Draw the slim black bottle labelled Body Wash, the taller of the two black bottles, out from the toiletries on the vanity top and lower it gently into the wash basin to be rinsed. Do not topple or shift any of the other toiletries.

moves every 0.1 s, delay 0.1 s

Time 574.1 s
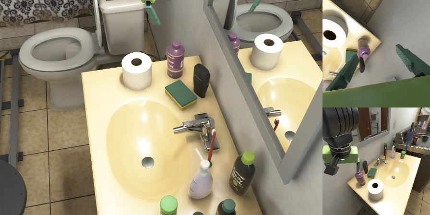C551 R504708525531594512534477591104e407567486

hold
B500500495
B500500481
B500500464
B500500449
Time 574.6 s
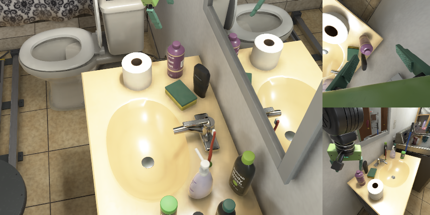C551 R507708516532594511538477590104e408567483

B500500440
B500500437
B500500440
B500500449
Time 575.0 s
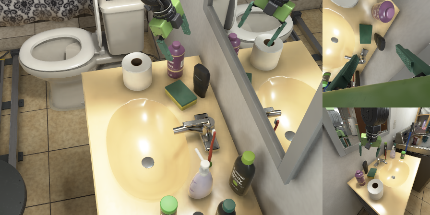C551 R517708474533594505553476581104e414567461

B500500463
B500500481
hold
hold
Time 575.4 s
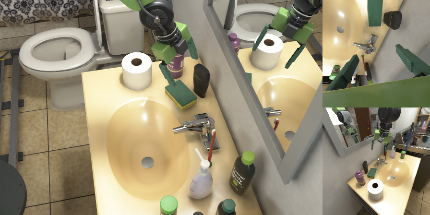C551 R520708452534594503561476576104e416567445

hold
hold
hold
R500500498501501500486
R502499488504507501500
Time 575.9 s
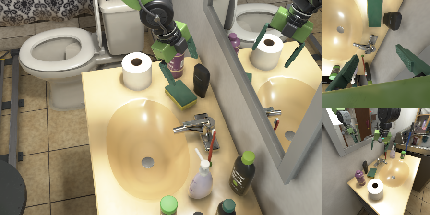C551 R520708452534594502561476576104e416567445

R505498476507513502500
R506497471508515502500
R506497471509515502500
R506497471509515502500
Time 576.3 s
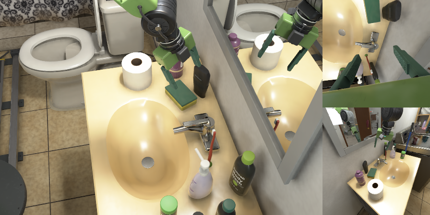C551 R521707444532595505573472563090e417567439

R506498471509515503500
R505498471510515502500
R505498472510515502500
R506497471510515502500
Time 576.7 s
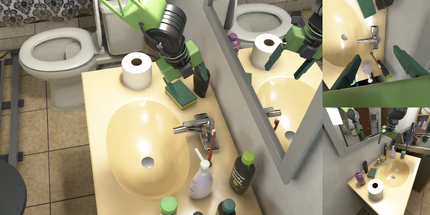C551 R524706431531594512586467540090e418569429

R507497471510515502500
R506496470510515502500
R506496470510514501500
R506497470510514501500
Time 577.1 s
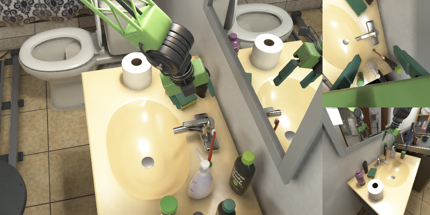C551 R527704418531593519593466514090e419571419

R506497469510514502500
R506497469510515502500
R507498469510515501500
R507497470511514501500
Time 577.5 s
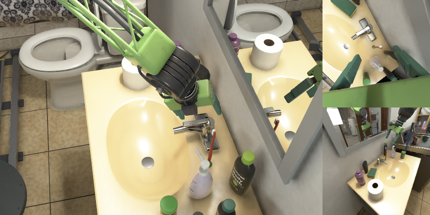C551 R529703405534591526594468488090e419573409

R507497470511514501500
R507499472510514500500
R508499473510514500500
R508500474511514501500
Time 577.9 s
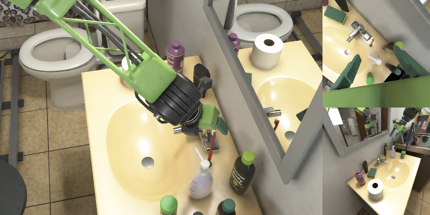C551 R532702392539586532589473463090e420577399

R508501475511514501500
R510502477511515501500
R511504480511515501500
R512506481511514501500
